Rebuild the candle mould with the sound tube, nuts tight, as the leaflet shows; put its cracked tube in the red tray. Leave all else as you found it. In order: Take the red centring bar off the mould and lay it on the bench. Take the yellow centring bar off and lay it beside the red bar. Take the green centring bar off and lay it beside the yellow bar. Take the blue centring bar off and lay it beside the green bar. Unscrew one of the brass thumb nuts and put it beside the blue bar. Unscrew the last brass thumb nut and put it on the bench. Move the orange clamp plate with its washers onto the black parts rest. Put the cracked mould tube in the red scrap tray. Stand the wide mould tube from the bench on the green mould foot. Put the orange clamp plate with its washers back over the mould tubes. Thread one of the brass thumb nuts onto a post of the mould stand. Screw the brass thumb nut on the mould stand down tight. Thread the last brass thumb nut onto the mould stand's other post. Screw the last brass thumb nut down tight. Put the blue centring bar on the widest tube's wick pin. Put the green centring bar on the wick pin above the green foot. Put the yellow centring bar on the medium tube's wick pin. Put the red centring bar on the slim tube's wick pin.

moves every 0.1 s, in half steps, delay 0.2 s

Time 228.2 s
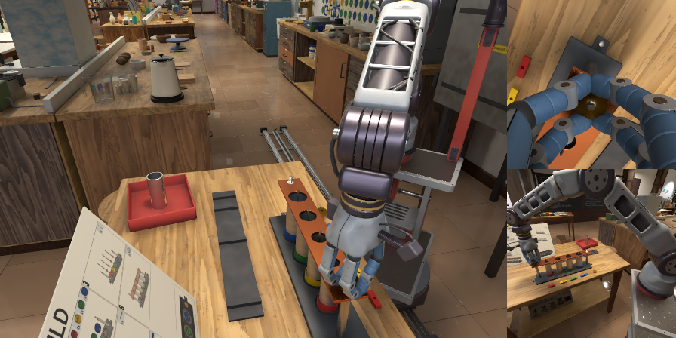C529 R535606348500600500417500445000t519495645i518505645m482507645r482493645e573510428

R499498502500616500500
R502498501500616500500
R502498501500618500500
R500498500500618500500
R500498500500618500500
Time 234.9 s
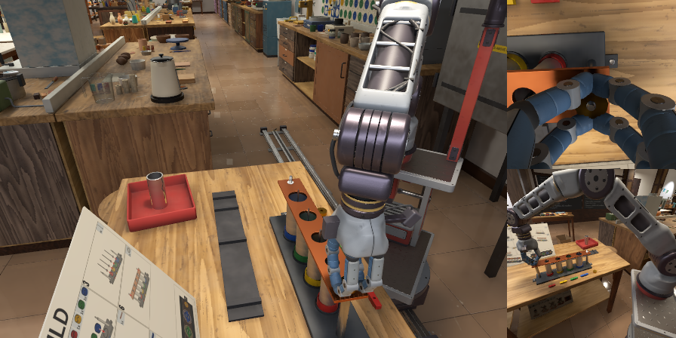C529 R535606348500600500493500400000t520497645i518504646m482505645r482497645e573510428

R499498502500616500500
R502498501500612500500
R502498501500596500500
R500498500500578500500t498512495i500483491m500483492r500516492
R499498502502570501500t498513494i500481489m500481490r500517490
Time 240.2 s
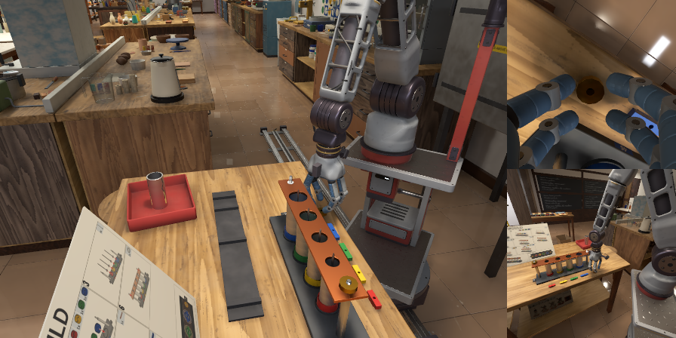C529 R544633442500600500571500430025t518479646i518521646m482521647r482480647e572483468

hold
R500508500t500501500i500499500m500499500r500501500
R498516499t500504500i500496500m500496500r500505500
R498518499t500505500i500495500m500495500r500505500
R499516502t500505500i500495500m500495500r500505500
R499512502t500505500i500495500m500495500r500506500
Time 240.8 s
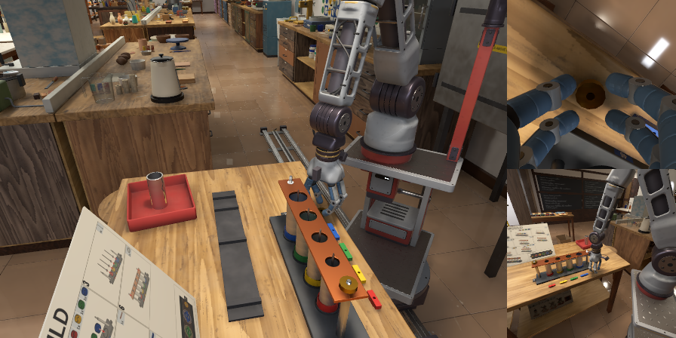C529 R544635442500600500572500430023t518481646i518519646m482520647r482481647e569484466

R500510500t500505500i500495500m500495500r500505500
R501508498t500505500i500495500m500495500r500506500
R500506500t500505500i500495500m500495500r500506500
Rt500499500i500495500m500495500r500501500
Rt500502499i500496498m500496498r500504498
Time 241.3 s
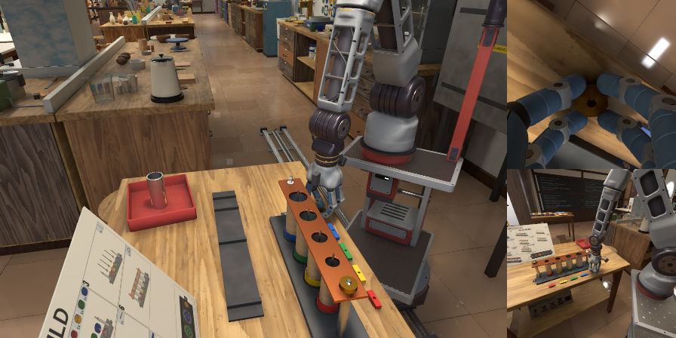C529 R544638442500600500572500430007t518489647i518512647m482512647r482489647e567486464

Rt500506497i500491495m500491495r500510495
Rt500511495i500487493m500487493r500516492
R500498500i500487494m500487494
R500492500
R500482500500498500500i500487494
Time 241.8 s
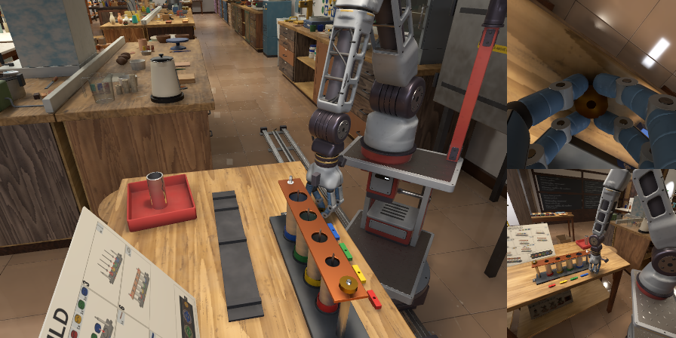C529 R544639442500600500572500430003t519491646i518509646m482509646r482491646e567487464

R500468500500488500500
R500454500500476500500
R497434498500460500500
R493418496500446500500
R487408494500436500500
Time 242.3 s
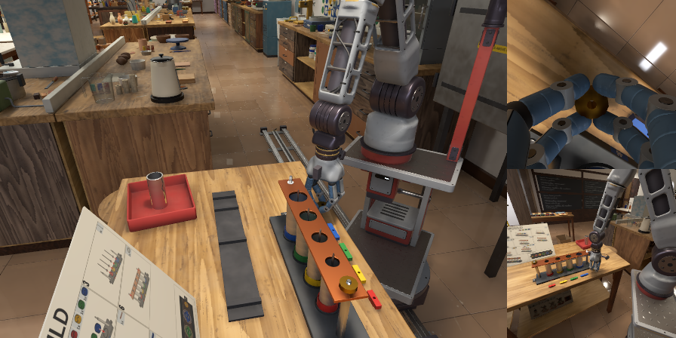C529 R544630442500600500580500440002t519491645i518509646m482509645r482492646e574481471

R479408492500432500500
R470416488500434500500
R460430485500438500500
R449448480500442500500
R442462476500446500500
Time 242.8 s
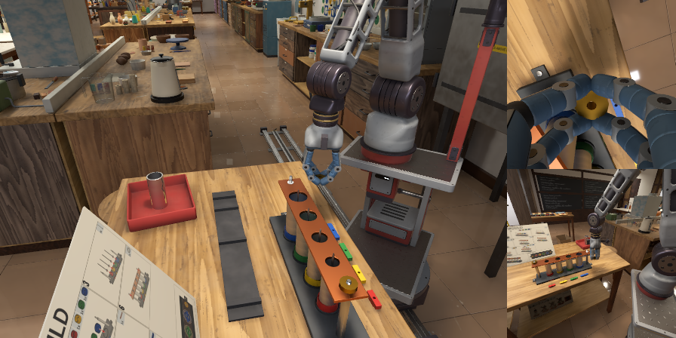C529 R538607440500600500600500495000t519494644i518507645m482507645r482494645e586474483

R439474474503450499500
R439482476502456501500
R454496483500468500500
R473506490500480500500
R487508494
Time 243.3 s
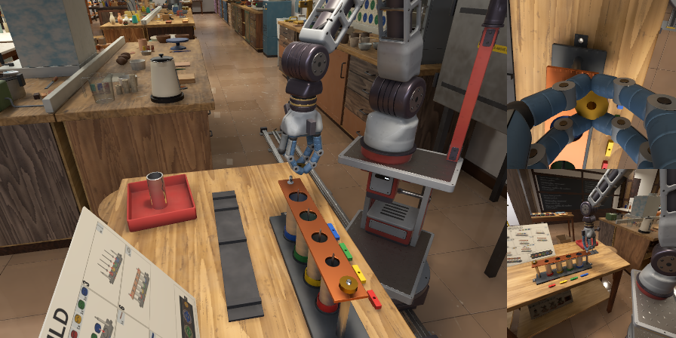C529 R524599434500600500593500537000t519494644i518507645m482507645r482494645e581476481

R497502498499498502500
R500500500
hold
hold
R500502500
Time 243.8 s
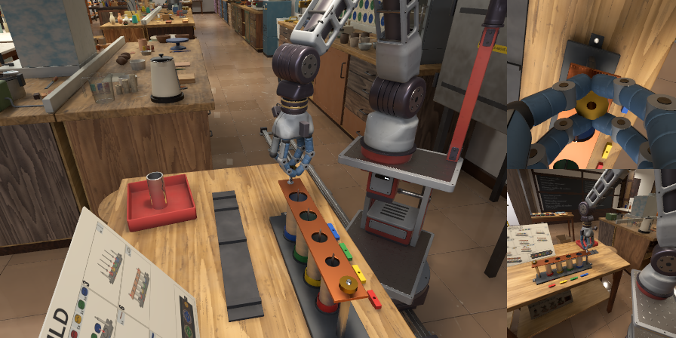C529 R520600433500600500589500545000t519494644i518507645m482507645r482494645e578477479

R500506500
R500508500
R500508500
R500508500
R500510500
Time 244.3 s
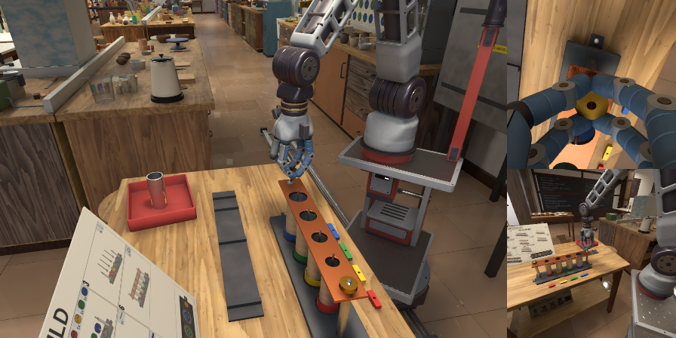C529 R520601433500600500589500545000t519494644i518507645m482507645r482494645e577477478

R500510500
R500510500
R500508500
R500508500
R500508500
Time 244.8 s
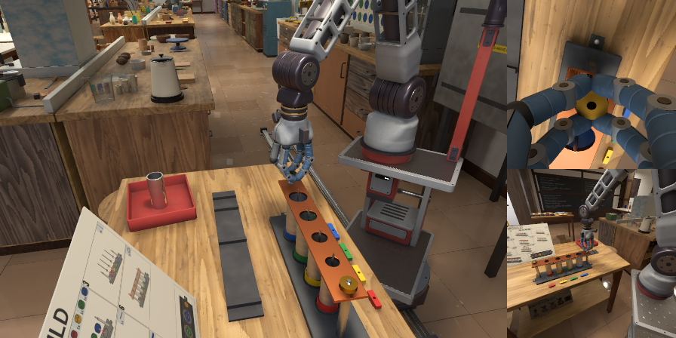C529 R520604433500600500589500545000t519494644i518507645m482507645r482494645e576478477

R500510500
hold
R500500500
hold
R500500500
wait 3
R500500500500520500500
R500500500500544500500
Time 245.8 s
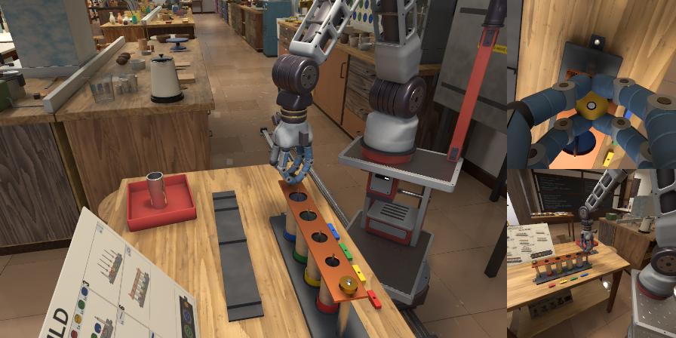C529 R520605433500600500589500545000t519494644i518507644m482507645r482494645e575479477

R499500502500574500500
R499500502500602500500
R500500500500616500500
R502500501500618500500
R502500501500618500500
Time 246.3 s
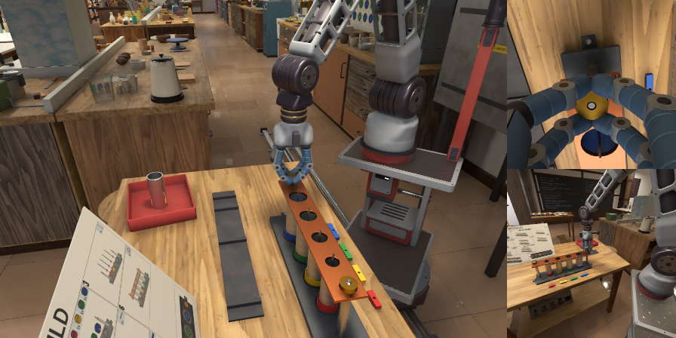C529 R520605433500600500600500495000t519494644i518507644m482507645r482494645e575479477

R502500501500618500500
R502500501501618498500
R502500501501618498500
R502500501500618500500
R502500501500616500500
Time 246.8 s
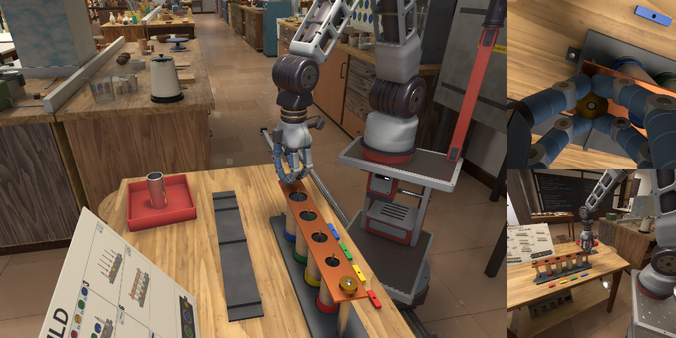C529 R520605433500600500541500409000t519494644i518507644m482507645r482494645e575479477

R502500501500618500500
R502500501500618500500
R500500500500618500500
R500500500500618500500
R500500500500618500500
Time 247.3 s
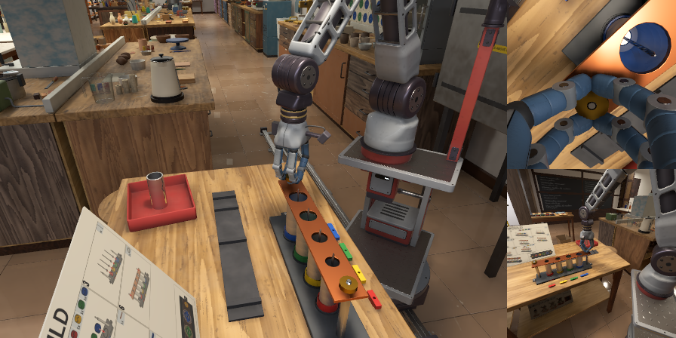C529 R520605433500600500430500429000t519494644i518507644m482507645r482494645e575479477

R500500500500618500500
R500500500500618500500
R500500500500618500500
R500500500500618500500
R500500500502618501500
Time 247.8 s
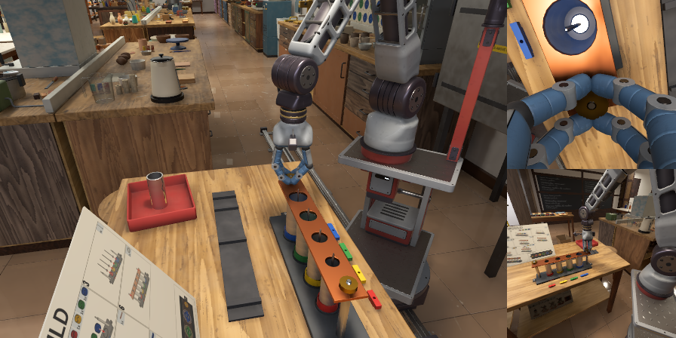C529 R520605433500600500402500519000t519494644i518507644m482507645r482494645e575479477

R500500500502616501500
R500500500500616500500
R500500500500618500500
R500500500500618500500
R500500500500618500500
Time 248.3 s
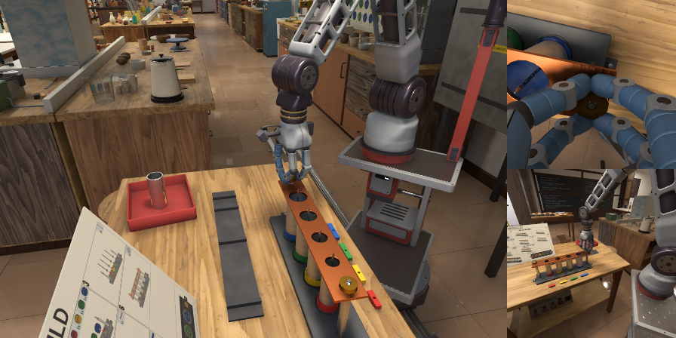C529 R520605433500600500471500596000t519494644i518506644m482507645r482494645e575479477

R500500500502610501500
R500500500502570501500
R500500500500526500500
hold
hold
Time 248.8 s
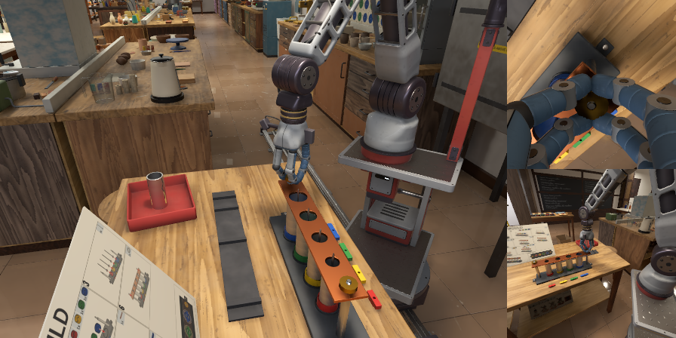C529 R520606433500600500561500579000t519494644i518506644m482507645r482494645e575479476

R500500500500496500500t499505498i500491496m500491496r500510496
R500500500500490500500t499500500i500498499m500497499r500503499
R500500500500480500500t500494502i500505502m500505501r500495501
R500500500500464500500t500492502i500508502m500508502r500492501
R500502500500430500500t499491502i500508502m500508502r500492501
